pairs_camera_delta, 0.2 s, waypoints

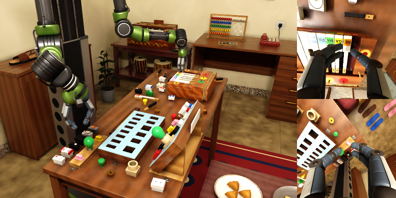R -245 84 920, 0 89 45, -87 22 -44, 24, tips 0 -21 145, 12 20 147, -12 20 147. L 222 -201 1706, 1 89 45, 40 -42 82, 18, tips 0 18 146, 12 -17 147, -12 -17 147. Base. Camera 1511, 0 -89 -45

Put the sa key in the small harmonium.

R: position x=+0 y=+0 z=+0 grip=+1 thumb thumb_x=+0 thumb_y=+0 thumb_z=+0 index index_x=+0 index_y=+0 index_z=+0 middle middle_x=+0 middle_y=+0 middle_z=+0 | L: position x=+0 y=-43 z=-22 grip=+1 thumb thumb_x=+0 thumb_y=+0 thumb_z=+0 index index_x=+0 index_y=+0 index_z=+0 middle middle_x=+0 middle_y=+0 middle_z=+0 | base forward=+0 left=+0 turn_left=+0.0
